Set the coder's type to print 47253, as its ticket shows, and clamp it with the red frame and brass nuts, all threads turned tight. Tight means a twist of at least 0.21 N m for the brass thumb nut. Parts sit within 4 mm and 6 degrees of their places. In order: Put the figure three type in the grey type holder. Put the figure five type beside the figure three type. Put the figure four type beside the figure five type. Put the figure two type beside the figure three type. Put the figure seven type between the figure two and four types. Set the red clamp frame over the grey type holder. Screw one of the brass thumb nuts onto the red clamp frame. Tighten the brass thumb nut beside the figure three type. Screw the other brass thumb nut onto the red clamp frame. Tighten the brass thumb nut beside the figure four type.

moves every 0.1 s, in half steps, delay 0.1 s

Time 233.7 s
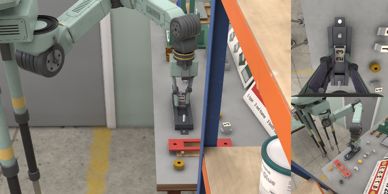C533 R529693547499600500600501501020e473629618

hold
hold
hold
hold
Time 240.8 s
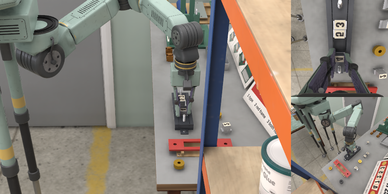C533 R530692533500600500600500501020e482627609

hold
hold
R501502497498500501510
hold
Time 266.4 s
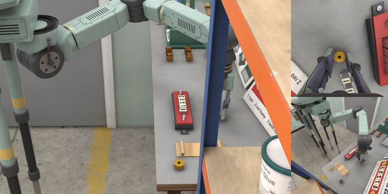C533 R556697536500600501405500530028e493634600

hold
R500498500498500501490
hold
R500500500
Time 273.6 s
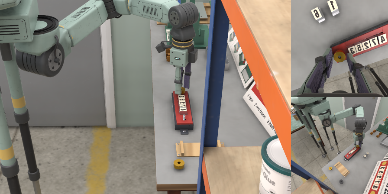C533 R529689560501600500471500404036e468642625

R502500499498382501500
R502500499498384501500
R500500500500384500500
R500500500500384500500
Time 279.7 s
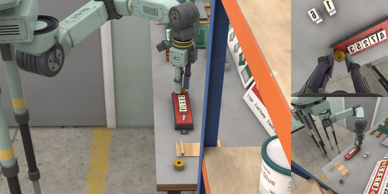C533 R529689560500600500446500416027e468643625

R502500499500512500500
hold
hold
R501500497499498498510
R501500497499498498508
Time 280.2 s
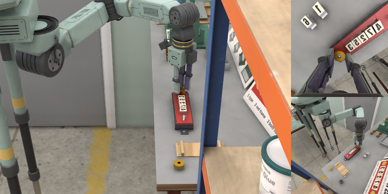C533 R529689560500600500437500422027e469644625

hold
R502500499500500500500
R500500500500476500500
R500500500500430500500
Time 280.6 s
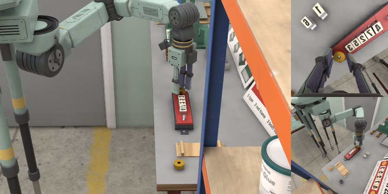C533 R529689560500600500437500422035e469644625

R500498500500400500500
R501498502500392500500
R503500501500388500500
R502500499500388500500
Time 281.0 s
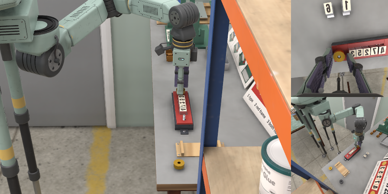C533 R529689560500600500497500400035e468640625

R500500500500392500500
R500500500500388500500
R500500500499390498500e489466496
R500500500499388498500
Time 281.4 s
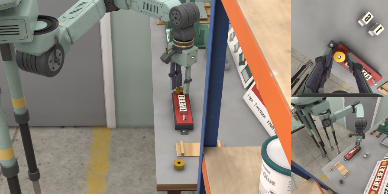C533 R530689560500600500572500431035e467635624

R499500503500388500500
R501498502500390500500
R501500502500392500500e494478496
R500500500499390498500e498500501
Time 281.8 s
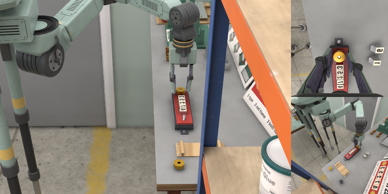C533 R530689560500600500600500508035e465627623

R500500500499388498500
R498500501500392500500e497502503
R498498501500390500500e501504502
R500500500500388500500e501502502
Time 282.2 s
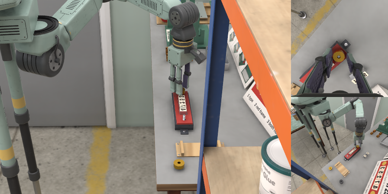C533 R530689560500600500562500578035e464626623

R500500500500392500500e501504502
R499500498500390500500
R499500498500390500500e500500500
R500500500500388500500e499504503
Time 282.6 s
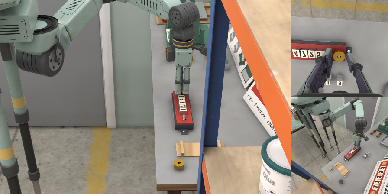C533 R529689560500600500484500599035e464625623

R500502500500390500500e498500501
R500500500500390500500e501506502
R499498498500390500500
R499500498500392500500e500500500
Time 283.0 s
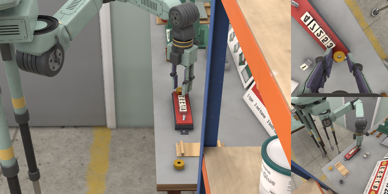C533 R529689560500600500415500553035e464626623

R500500500500388500500e500502500
R500500500500390500500
R500500500500414500500
R500500500500460500500
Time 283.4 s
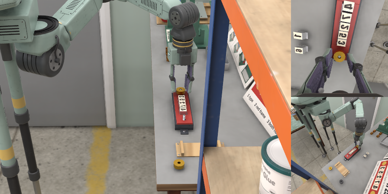C533 R529689560500600500404500473035e464624622

hold
hold
hold
R500500500500500500489
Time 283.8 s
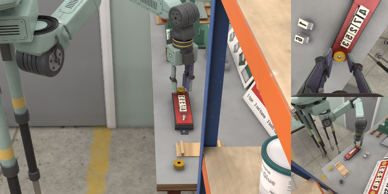C533 R529689560500600500410500456035e463622622

hold
hold
hold
hold
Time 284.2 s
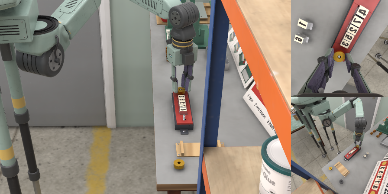C533 R529689560500600500410500456028e463622622

R500500500500502500495
R500500500500528500500e502514505
R500500500500574500500
R500500500500606500500
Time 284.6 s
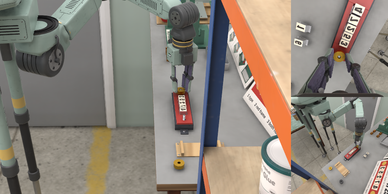C533 R529689560500600500404500472027e464623622

R501500502500616500500
R501500502500620500500e510542509
R501500502500618500500
R502500499500618500500
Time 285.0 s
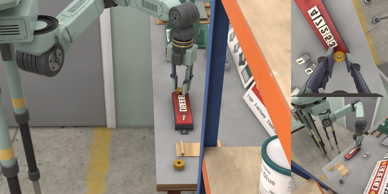C533 R529689560500600500416500555027e466631624

R502500499500620500500
R502500499498616501500
R502500499498618501500
R502500499500620500500
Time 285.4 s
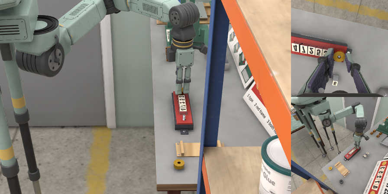C533 R529689560500600500490500600027e467638625

R502500499499620498500
R502500499500616500500e500500500
R502500499500618500500
R502500499500618500500
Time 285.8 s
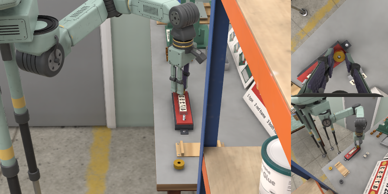C533 R530689560500600501572500569027e468641625

R502500499500620500500e498496501
R500500500498618501500e496484500
R500500500500616500500
R500500500500620500500e505510498
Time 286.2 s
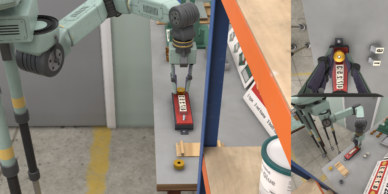C533 R530689560500600500599500487027e468641625

R500500500500618500500e499490498
R500500500500618500500
R500500500500616500500
R500500500500618500500e500500500
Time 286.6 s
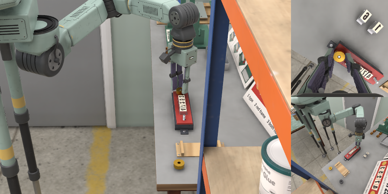C533 R529689560500600500561500421027e468641625

R500500500500618500500e497486499
R500500500500620500500
R500500500500618500500
R500500500500590500500
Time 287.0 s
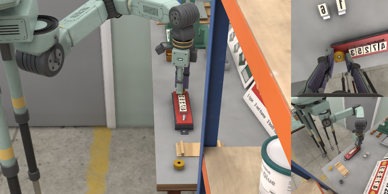C533 R529689560500600500466500406027e468642625

R500500500500546500500
hold
hold
R500500500500500500510
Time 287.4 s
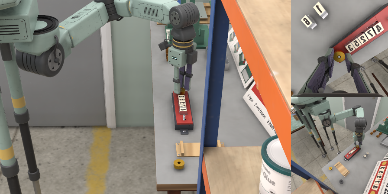C533 R529689560500600500439500421027e469645625

R500500500500500500508
hold
hold
R500500500500492500500
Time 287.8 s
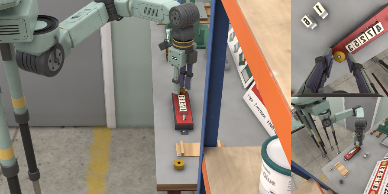C533 R529689560500600500439500421036e469645625

R500500500500454500500
R500500500500412500500
R502500499500394500500
R500500500500390500500
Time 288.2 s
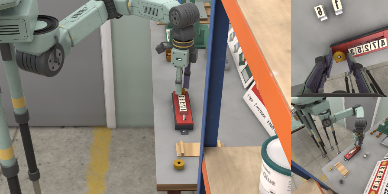C533 R529689560500600500479500402036e468643625

R501500502500392500500
R501500502500390500500
R502500499500390500500
R500500500500392500500
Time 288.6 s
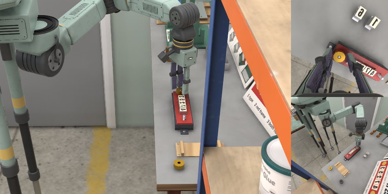C533 R530689560500600500558500418036e467637625

R500498500500390500500
R500500500500398500500
R501502502500436500500
hold
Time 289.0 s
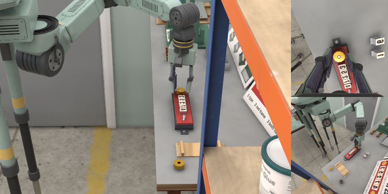C533 R530689560500600500598500481036e466631624

hold
R500500500500500500500
hold
hold
R500500500500500500481
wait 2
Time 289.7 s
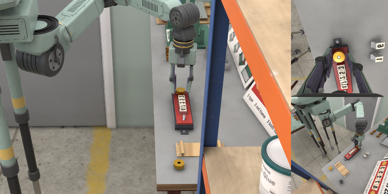C533 R530689560500600500599500485036e465630624

hold
hold
hold
hold
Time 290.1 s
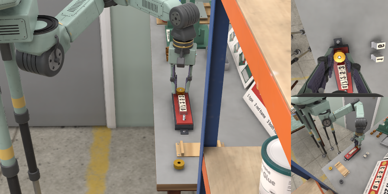C533 R529689560499600500599501485028e465630624

hold
R500500500501526497500
R500500500501570497500
R500500500500600500500
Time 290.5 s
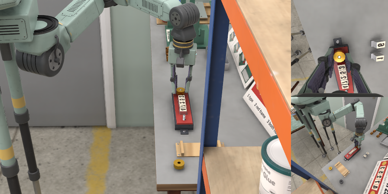C533 R529689560500600500598500478027e466631624

R502500499500610500500
R500500500500610500500
R500500500500612500500
R500500500500610500500
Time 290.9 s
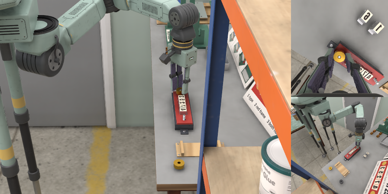C533 R529689560500600500553500415027e467637625

R500500500500610500500
R500500500500614500500
R500500500500612500500
R500500500500584500500
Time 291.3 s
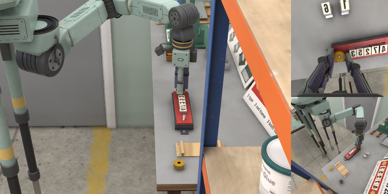C533 R529689560500600500472500404027e468643625

R502500499500542500500
hold
hold
R503498497
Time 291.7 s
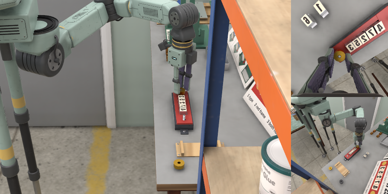C533 R529689560500600500439500421027e469645625

R503496497499504498510
R503496497499504498508
hold
R502498499500500500500
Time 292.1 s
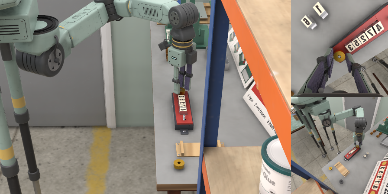C533 R529689560500600500438500422031e469645625

hold
hold
hold
R498480501
R498462495500494500510
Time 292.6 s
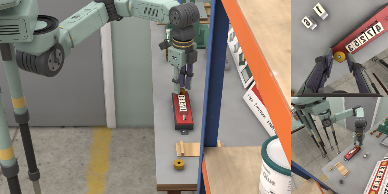C533 R529689560500600500438500422035e469645625

R497470464500458500500
R495490430500418500500
R494500413500400500500
R494498408500396500500e542450453
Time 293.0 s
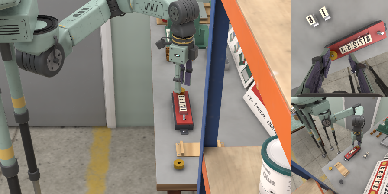C533 R529683552500600500465500406045e473639621

R492498409498392501500
R493498411497392499500
R495498410499392498500
R494498408500392500500
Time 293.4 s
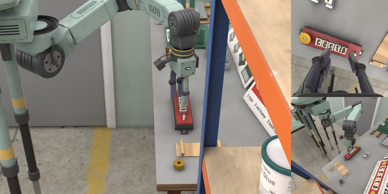C533 R527683533500600500542500409045e482628610

R493500411498394501500e543482439
R493500411497396499500e550512440
R495500410499394498500e548512437
R494498408499392498500e546514431
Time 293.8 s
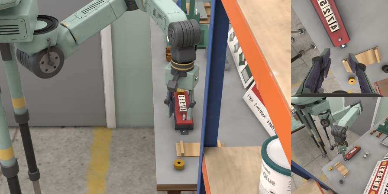C533 R526683515500600501591501459045e491624596

R493498411499394498500e538502428
R493502411497394499500e537510426
R492510409497392499500e532506424
R493522416500398500500e523496424
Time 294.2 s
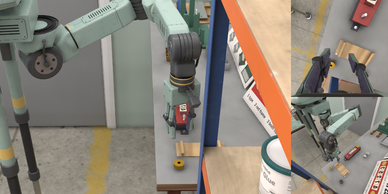C533 R524683493500600500589500546045e501625580

R496538438500426500500
R498552461499452498500
R500538485497476499500
R498514496
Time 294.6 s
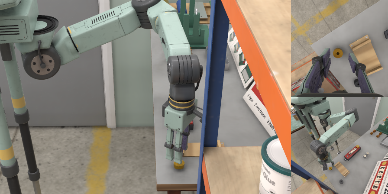C533 R523691479500600501549499587045e505626567

hold
hold
R503510501
R504520500
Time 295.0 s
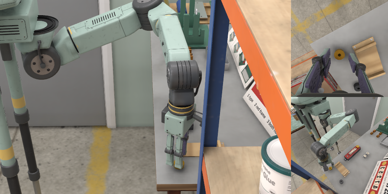C533 R523693478500600500546500589045e505627567

R502520499
R502512499
R500506500
hold
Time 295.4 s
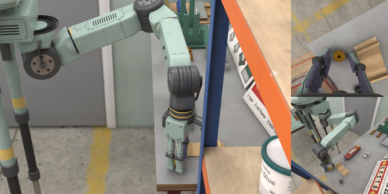C533 R523696478500600500546500589045e506628567

R500500500502500499475
R500500500
hold
hold
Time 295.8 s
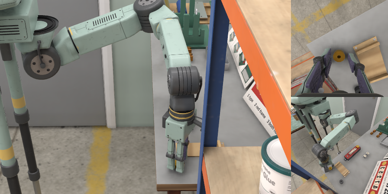C533 R523697478500600500546499589038e506628566

hold
hold
hold
hold
